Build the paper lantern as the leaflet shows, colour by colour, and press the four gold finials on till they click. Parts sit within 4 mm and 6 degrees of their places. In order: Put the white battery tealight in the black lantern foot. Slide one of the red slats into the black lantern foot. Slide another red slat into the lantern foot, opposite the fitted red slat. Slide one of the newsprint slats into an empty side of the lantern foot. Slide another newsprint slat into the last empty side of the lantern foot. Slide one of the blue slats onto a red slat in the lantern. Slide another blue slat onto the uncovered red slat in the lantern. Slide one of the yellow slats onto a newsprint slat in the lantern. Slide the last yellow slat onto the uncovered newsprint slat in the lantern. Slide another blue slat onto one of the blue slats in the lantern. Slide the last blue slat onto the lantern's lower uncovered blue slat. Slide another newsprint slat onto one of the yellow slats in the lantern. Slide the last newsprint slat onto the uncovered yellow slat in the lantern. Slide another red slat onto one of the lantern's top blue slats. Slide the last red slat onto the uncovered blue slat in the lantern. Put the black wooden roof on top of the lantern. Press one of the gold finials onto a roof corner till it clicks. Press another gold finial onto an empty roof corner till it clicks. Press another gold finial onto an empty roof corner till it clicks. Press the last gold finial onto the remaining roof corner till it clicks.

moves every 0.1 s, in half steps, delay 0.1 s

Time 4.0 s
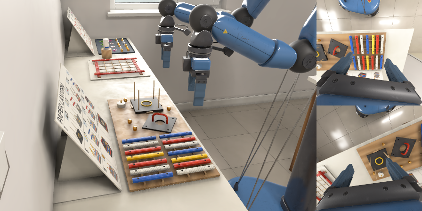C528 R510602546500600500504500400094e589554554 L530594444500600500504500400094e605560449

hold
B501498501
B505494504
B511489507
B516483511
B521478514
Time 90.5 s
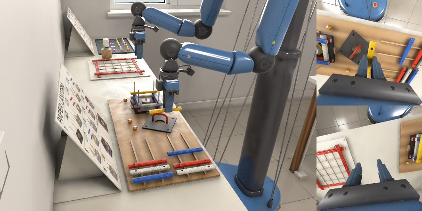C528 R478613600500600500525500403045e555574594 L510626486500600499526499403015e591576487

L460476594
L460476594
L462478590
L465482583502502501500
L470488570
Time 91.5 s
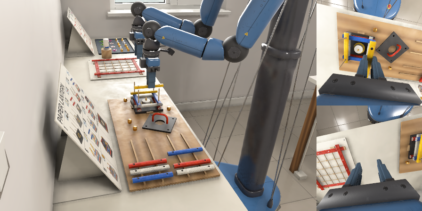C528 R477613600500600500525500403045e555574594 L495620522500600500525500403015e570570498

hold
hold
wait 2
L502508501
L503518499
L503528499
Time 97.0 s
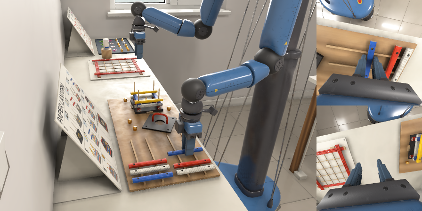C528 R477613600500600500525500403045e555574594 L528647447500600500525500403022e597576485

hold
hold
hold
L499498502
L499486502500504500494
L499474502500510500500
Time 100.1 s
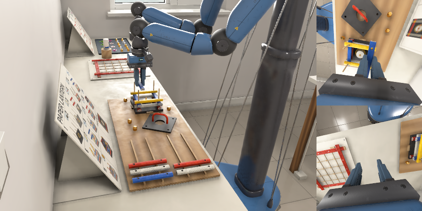C528 R477613600500600500525500403045e555574594 L482619524501600499403500474015e558564501

L492512514
L499508504
L500502500
hold
hold
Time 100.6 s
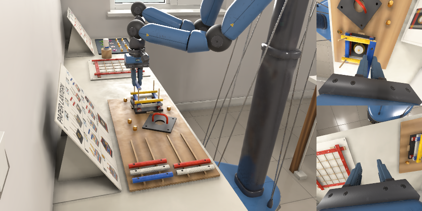C528 R478613600500600500525500403045e555574594 L480621528500600500403500474015e556562503

hold
L500508500
L501516498
L501522498502500501500
L500530500
L500542500
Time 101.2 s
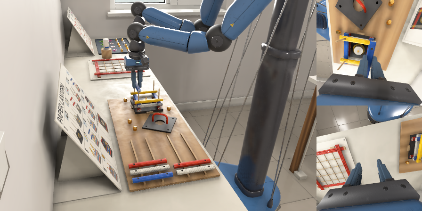C528 R477613600500600500525500403045e555574594 L480624528500600500403500474015e556562503

L500548500
L500540500
L500524500
L502510501
L502502501
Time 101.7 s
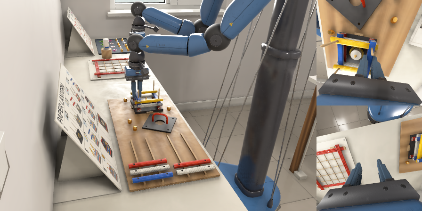C528 R477613600500600500525500403045e555574594 L480635528500600501403500474015e554561503

hold
hold
L500500500500500500510
L500500500500500500507
hold
hold
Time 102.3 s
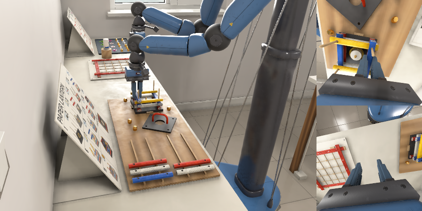C528 R477613600500600500525500403045e555574594 L480635528500600500403500474015e554561503

hold
hold
L500490500
L501476498500496500500
L502458494500488500500
L504436484500478500500
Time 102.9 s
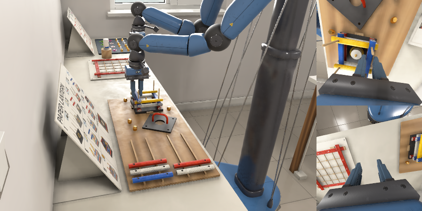C528 R477613600500600500525500403045e555574594 L480633528500600501404500473022e555562503

L506436470500472500500
L507454455500468500500
L512480438499464497500
L513500424499462497500
L515512415500464500500
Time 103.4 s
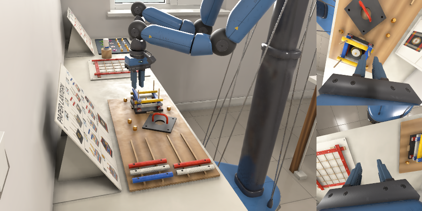C528 R478613600500600500525500403045e555574594 L481620518500600500414500448022e559565498

L515514413500464500500
L517516414500464500500
L517516414500464500500
L516514416498464499500
L516514418498464499500
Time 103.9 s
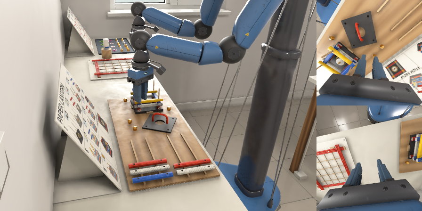C528 R477613600500600500525500403045e555574594 L486624494500600501438501422022e566569489

L514514417500464500500
L516514416500464500500
L516514416498464499500
L516514416498464499500
L515514413500464500500
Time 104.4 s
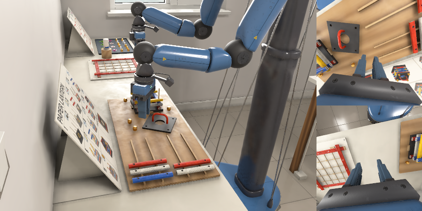C528 R477613600500600500525500403045e555574594 L490628471500600501468501405022e569570483

L516516412500464500500
L518516408498464499500
L517516403497464501500
L518516402497468501500
L519516400500474500500
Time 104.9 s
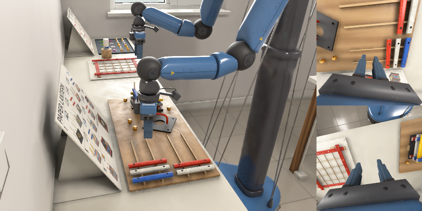C528 R477613600500600500525500403045e555574594 L495632446500600500503500400022e569569475

L518518402500478500500
L518520408498478499500
L514520422498482499500
L512518438
L508518458
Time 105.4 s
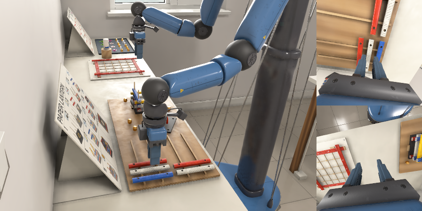C528 R477613600500600500525500403045e555574594 L499638420500600501525501403022e565565463

L504518478
L501512492
L501504498
hold
hold
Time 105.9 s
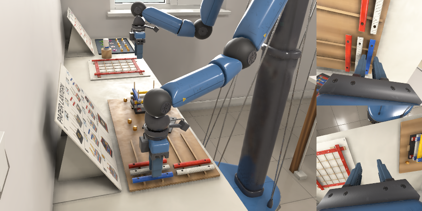C528 R477613600500600500525500403045e555574594 L500642414500600500525500403022e563562459

hold
hold
L500512500
L500524500
L501524498
L502520501
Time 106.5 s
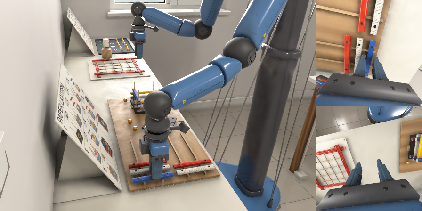C528 R478613600500600500525500403045e555574594 L500645414500600500525500403022e562562459

L502512501
hold
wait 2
L500500500500500500488
hold
hold
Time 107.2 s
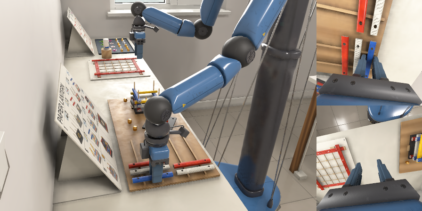C528 R477613600500600500525500403045e555574594 L501647414500600500525500403022e561561458

hold
hold
hold
L500496500
L499484502500504500494
L500472504500510500500
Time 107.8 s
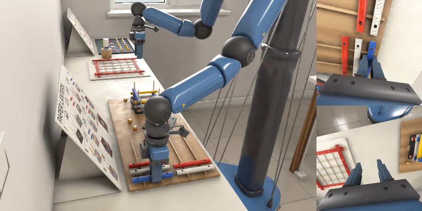C528 R477613600500600500525500403045e555574594 L501647414500600500525500403015e561561458

L501458513500518500500
L501446524500526500500
L501446541500532500500
L501452556500536500500
L501460572501536498500
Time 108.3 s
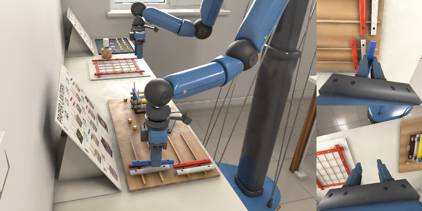C528 R477613600500600500525500403045e555574594 L500635419499600500506500400015e566566464

L501468582501536498500
L500476591500536500500
L502480598502536501500
L502484598503536499500
L501490593501536498500
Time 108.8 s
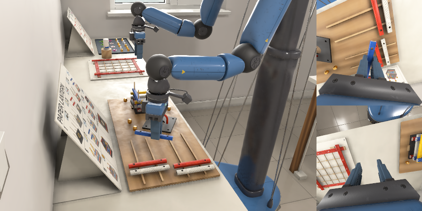C528 R477613600500600500525500403045e555574594 L501627442499600499472499404015e574571475

L500492591500536500500
L499490588502536501500
L500490586503536499500
L502490587500536500500
L501490589500536500500
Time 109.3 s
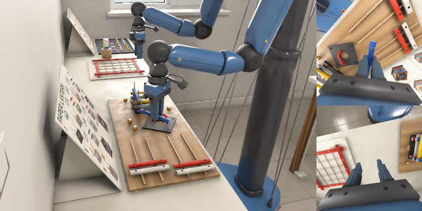C528 R477613600500600500525500403045e555574594 L501624467500600500440500420015e579573483

L500490591502536501500
L500490592502536501500
L501490595501534498500
L502488598501534498500
L501488600502534501500
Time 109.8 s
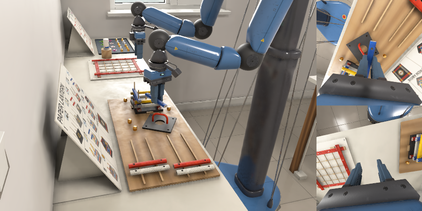C528 R478613600500600500525500403045e555574594 L501621493500600499417500444015e580574489

L500488603502530501500
L500490603502524501500
L502492598500522500500
L501496589500520500500
L501502572503512499500
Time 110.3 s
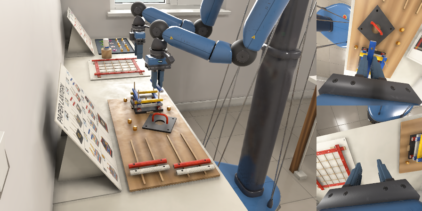C528 R477613600500600500525500403045e555574594 L501618521499600499405499469015e577572496

L500506554503504499500
L500512532
L498514514
L500510504
hold
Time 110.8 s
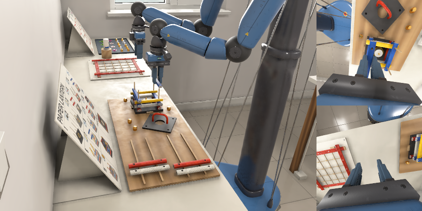C528 R477613600500600500525500403045e555574594 L501621533500600500403500474015e574571501

hold
hold
hold
L500506500
L500516500
L500524500
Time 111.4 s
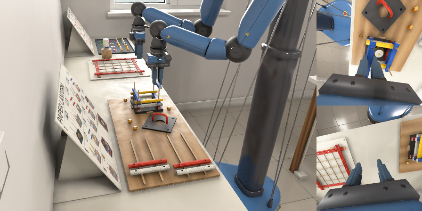C528 R477613600500600500525500403045e555574594 L501622534500600500403500474015e574571500

L500530500
L500540500
L500546500
L500538500
L500524500
